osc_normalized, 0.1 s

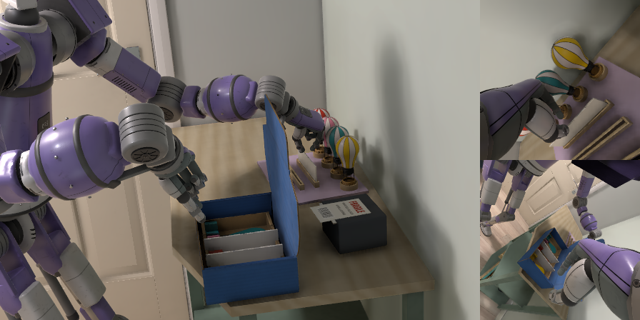R 508 -301 271, 38 17 -91, -41 91 0, 18, tips 15 24 125, 15 70 126, 6 43 74, -10 40 66. L 546 406 91, -20 37 -91, -88 -48 0, 4, tips 15 -33 124, 16 -61 125, 7 -43 74, -10 -41 66. Base. Camera 928 -1326 815, -29 88 -39, 96 28 -9

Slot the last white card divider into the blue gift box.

[0.000, 0.000, 0.000, 0.000, 0.000, 0.000, 0.64, 0.000, 0.000, 0.000, 0.000, 0.000, 0.000, 0.000, 0.000, 0.000, 0.000, 0.000, 0.000, 0.000, 0.000, 0.000, 0.000, 0.000, 0.000, 0.92, 0.000, 0.000, 0.000, 0.000, 0.000, 0.000, 0.000, 0.000, 0.000, 0.000, 0.000, 0.000, 0.000, 0.000, 0.000]
